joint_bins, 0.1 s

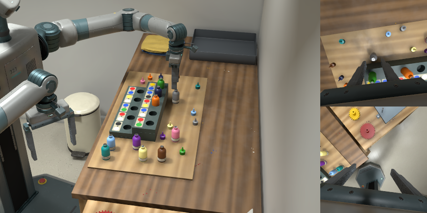R joints 104 56 -80 129 -70 101 -71, 441 -265 248, 0 0 -100, -54 -84 0, 128. L joints 78 65 -70 96 86 -99 44, 583 476 117, -1 0 -100, 24 -97 0, 54. Torso joints 643. Base. Camera 1209 -1159 1211, -32 75 -57, 92 40 0

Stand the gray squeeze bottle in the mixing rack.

128 128 128 128 128 128 128 255 128 128 128 128 128 128 128 107 128 128 128 128
